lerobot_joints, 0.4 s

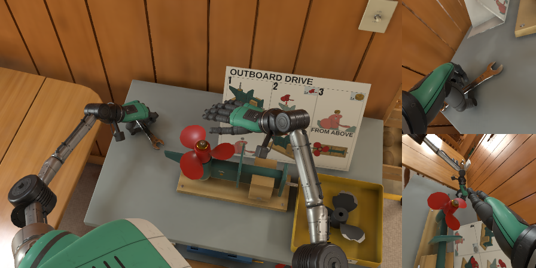R joints 86 21 -54 70 96 -78 -38, 585 5 270, 2 17 -99, 15 97 17, 28, tips 60 101 75, 27 142 99, 5 147 109, -17 138 104, -40 118 90. L joints 53 46 -42 60 89 -49 -45, 644 343 2, 12 -9 -99, -82 56 -14, 15, tips 18 -26 106, 17 -68 108, 7 -43 74, -10 -40 66, -22 -39 60. Torso joints 226. Base. Camera -72 -208 1417, 47 22 -86, 42 -91 -1
{"right_j1.pos": 85.9, "right_j2.pos": 21.2, "right_j3.pos": -53.6, "right_j4.pos": 70.0, "right_j5.pos": 96.1, "right_j6.pos": -78.1, "right_j7.pos": -38.1, "right_grip.pos": 30, "right_thumb_x.pos": 60.5, "right_thumb_y.pos": 101.1, "right_thumb_z.pos": 75.0, "right_index_x.pos": 26.8, "right_index_y.pos": 141.8, "right_index_z.pos": 98.7, "right_middle_x.pos": 4.8, "right_middle_y.pos": 147.2, "right_middle_z.pos": 108.8, "right_ring_x.pos": -17.4, "right_ring_y.pos": 138.2, "right_ring_z.pos": 103.9, "right_little_x.pos": -40.2, "right_little_y.pos": 118.0, "right_little_z.pos": 89.9, "left_j1.pos": 52.6, "left_j2.pos": 46.4, "left_j3.pos": -41.5, "left_j4.pos": 60.5, "left_j5.pos": 89.0, "left_j6.pos": -48.6, "left_j7.pos": -44.7, "left_grip.pos": 15, "left_thumb_x.pos": 17.6, "left_thumb_y.pos": -25.9, "left_thumb_z.pos": 106.4, "left_index_x.pos": 17.2, "left_index_y.pos": -67.6, "left_index_z.pos": 107.7, "left_middle_x.pos": 6.6, "left_middle_y.pos": -43.3, "left_middle_z.pos": 74.1, "left_ring_x.pos": -9.7, "left_ring_y.pos": -40.0, "left_ring_z.pos": 66.0, "left_little_x.pos": -21.5, "left_little_y.pos": -38.6, "left_little_z.pos": 59.5, "t1.pos": 226.4, "forward.pos": 0.0, "left.pos": 0.0, "turn_left.pos": 0.0}

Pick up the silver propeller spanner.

{"right_j1.pos": 85.8, "right_j2.pos": 21.3, "right_j3.pos": -53.6, "right_j4.pos": 70.0, "right_j5.pos": 96.1, "right_j6.pos": -78.1, "right_j7.pos": -38.1, "right_grip.pos": 0, "right_thumb_x.pos": 33.3, "right_thumb_y.pos": 78.4, "right_thumb_z.pos": 94.8, "right_index_x.pos": 28.9, "right_index_y.pos": 111.9, "right_index_z.pos": 120.7, "right_middle_x.pos": 5.3, "right_middle_y.pos": 40.8, "right_middle_z.pos": 69.5, "right_ring_x.pos": -10.2, "right_ring_y.pos": 36.1, "right_ring_z.pos": 64.9, "right_little_x.pos": -22.9, "right_little_y.pos": 35.7, "right_little_z.pos": 70.7, "left_j1.pos": 52.6, "left_j2.pos": 46.4, "left_j3.pos": -41.6, "left_j4.pos": 60.5, "left_j5.pos": 89.0, "left_j6.pos": -48.6, "left_j7.pos": -44.6, "left_grip.pos": 15, "left_thumb_x.pos": 17.8, "left_thumb_y.pos": -26.2, "left_thumb_z.pos": 106.7, "left_index_x.pos": 17.8, "left_index_y.pos": -68.0, "left_index_z.pos": 107.6, "left_middle_x.pos": 6.6, "left_middle_y.pos": -43.3, "left_middle_z.pos": 74.3, "left_ring_x.pos": -9.8, "left_ring_y.pos": -39.9, "left_ring_z.pos": 66.0, "left_little_x.pos": -21.5, "left_little_y.pos": -39.1, "left_little_z.pos": 58.7, "t1.pos": 226.4, "forward.pos": 0.0, "left.pos": 0.0, "turn_left.pos": 0.0}
